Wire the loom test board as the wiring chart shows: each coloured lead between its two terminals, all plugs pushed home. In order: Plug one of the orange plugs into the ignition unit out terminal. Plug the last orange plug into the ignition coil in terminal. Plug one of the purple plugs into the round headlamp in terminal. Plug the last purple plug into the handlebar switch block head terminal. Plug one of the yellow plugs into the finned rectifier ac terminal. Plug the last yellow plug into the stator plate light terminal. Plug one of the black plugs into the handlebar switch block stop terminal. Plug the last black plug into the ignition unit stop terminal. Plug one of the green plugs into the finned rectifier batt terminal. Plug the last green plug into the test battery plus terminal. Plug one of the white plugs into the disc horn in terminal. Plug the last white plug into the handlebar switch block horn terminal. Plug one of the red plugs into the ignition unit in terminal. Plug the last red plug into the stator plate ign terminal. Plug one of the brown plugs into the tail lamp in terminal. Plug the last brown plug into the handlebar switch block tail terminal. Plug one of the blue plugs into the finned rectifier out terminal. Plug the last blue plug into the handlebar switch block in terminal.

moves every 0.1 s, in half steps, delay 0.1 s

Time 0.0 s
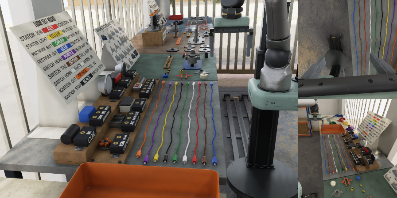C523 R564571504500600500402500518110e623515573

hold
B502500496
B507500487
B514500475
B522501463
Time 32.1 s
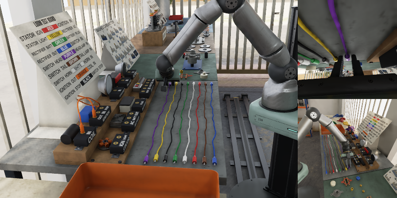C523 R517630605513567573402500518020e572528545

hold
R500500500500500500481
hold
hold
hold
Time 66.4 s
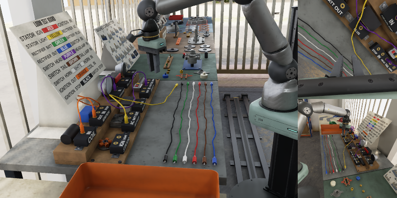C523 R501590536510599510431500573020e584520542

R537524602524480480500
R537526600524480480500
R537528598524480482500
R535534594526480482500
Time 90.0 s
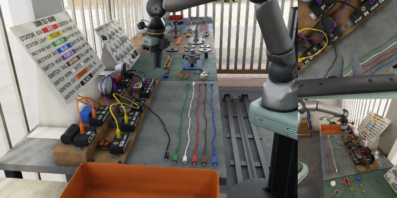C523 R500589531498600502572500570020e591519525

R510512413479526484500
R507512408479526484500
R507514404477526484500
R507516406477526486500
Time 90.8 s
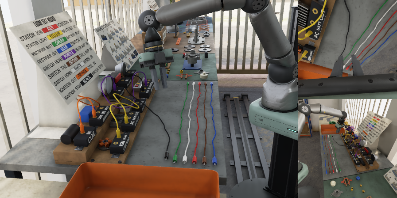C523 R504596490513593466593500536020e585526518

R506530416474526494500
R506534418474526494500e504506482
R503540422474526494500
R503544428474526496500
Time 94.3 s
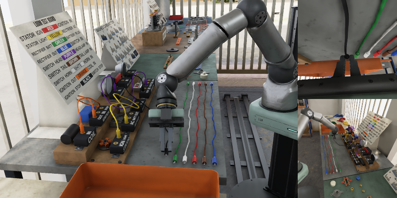C523 R504625447495573432600500493011e582534505

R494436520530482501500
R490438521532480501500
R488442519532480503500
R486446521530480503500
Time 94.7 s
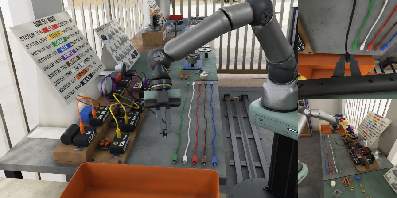C523 R503611451503587451600500507011e584534503

R484450521528478503500
R482454520528476505500
R480458522528476507500
R478460522525476508500
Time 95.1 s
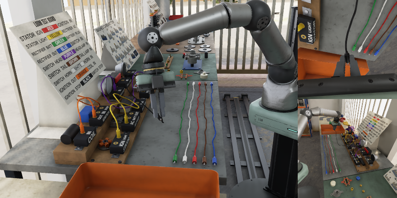C523 R499600456507596472597500524010e580539501

R474466522523474508500
R474468522523474508500
R481472530523474510500
R489474537523472512500
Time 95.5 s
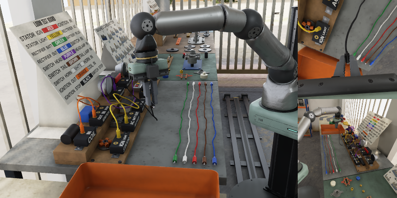C523 R494592461504600491590500543010e574545500

R488474539521472514500
R482478539521474514500
R476480538519474514500
R468482537519472514500
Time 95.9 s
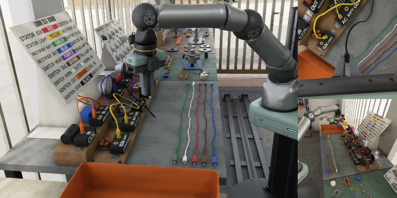C523 R490586470494600507579500561010e576544500

R458486536517470516500
R453490534514470517500
R445492535514472517500
R441494533514472517500
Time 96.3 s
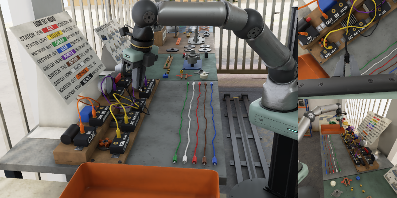C523 R481584478480597516564500577010e575544501

R435498534512470517500
R434500538508468517500e493500507
R438506544508468519500
R445510547508470519500
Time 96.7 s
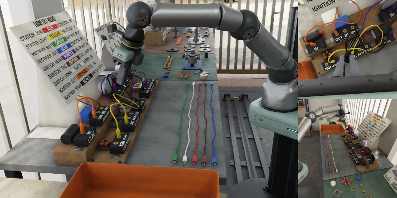C523 R467583486464592518544500590010e574543503

R451514548506470519500
R453520548504468518500
R458526544502468518500
R460534542502468518500
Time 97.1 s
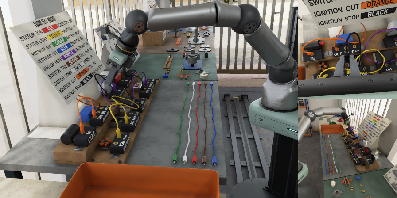C523 R456587497448585511521500598010e575538508

R467542533501470516500
R474546526501474514500
R480550518499476512500
R489548511499480510500
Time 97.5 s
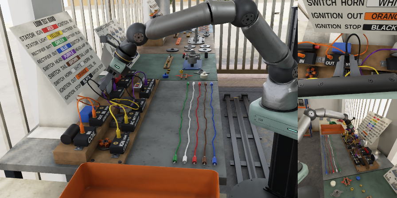C523 R449597504437578500499500600010e574535515

R495540508499486508500
R498532502499490506500
R500518500500494502500
R502506500
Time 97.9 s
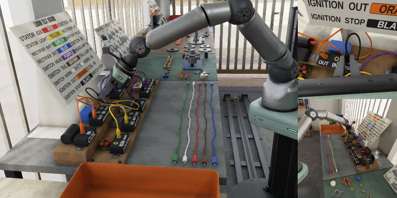C523 R447605505433574493489500599011e572534519

R500500500
hold
R500502500
R500510500499500508500
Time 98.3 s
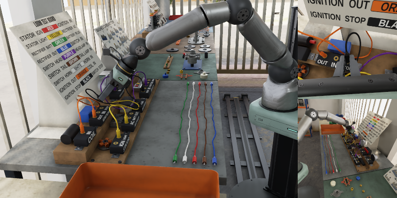C523 R448605505434574492488500599010e572534519

R498518500497500512500
R500518500497500510500
R500514500500500504500
R500512500
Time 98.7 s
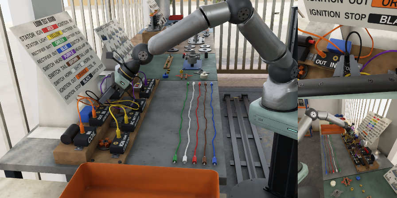C523 R447609505429570491488500599010e572534520

R500514500
R500514500
R500520500
R500528500
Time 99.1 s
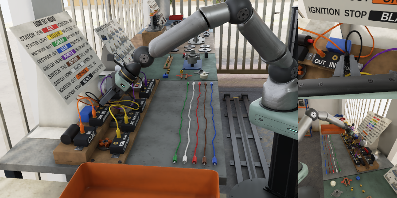C523 R447610505428569491488500599011e572534520

R502536502
hold
R506534501
hold
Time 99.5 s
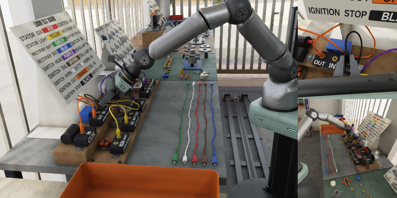C523 R446610505426567491488501599011e572534520

hold
R508534503
R508536503
hold
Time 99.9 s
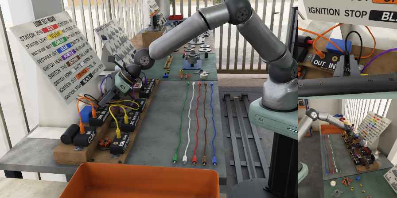C523 R446611505426567491488501599011e572534520

hold
R508522503
R508510503
R508506501
